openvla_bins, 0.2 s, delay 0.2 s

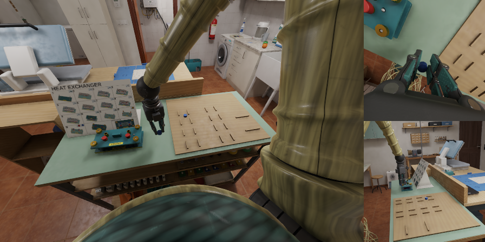R -121 36 618, 2 70 71, 90 -31 29, 23. Base. Head -19 46. Camera 597, 0 -70 -71

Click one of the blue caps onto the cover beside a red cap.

87 118 137 127 129 129 30 128 128 128 128 128
